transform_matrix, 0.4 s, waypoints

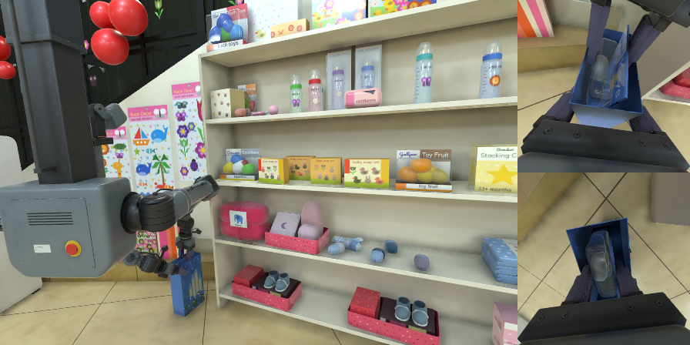R 569 -100 274, 5 12 -99, -38 -91 -13, 43. L 514 -82 236, 74 -32 -58, -39 -92 1, 83. Base. Camera -754 -651 937, 98 10 -15, 9 -99 -5
right matrix: 0.923 -0.382 0.046 0.569 -0.384 -0.915 0.124 -0.100 -0.005 -0.132 -0.991 0.274; gripper: 0.043
left matrix: 0.540 -0.392 0.745 0.514 -0.225 -0.920 -0.321 -0.082 0.811 0.006 -0.585 0.236; gripper: 0.083
base: 0.000 0.000 0.000

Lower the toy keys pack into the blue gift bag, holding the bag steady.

right matrix: 0.923 -0.382 0.048 0.570 -0.385 -0.914 0.128 -0.098 -0.005 -0.137 -0.991 0.260; gripper: 0.034
left matrix: 0.540 -0.395 0.743 0.514 -0.229 -0.919 -0.322 -0.081 0.810 0.004 -0.587 0.233; gripper: 0.080
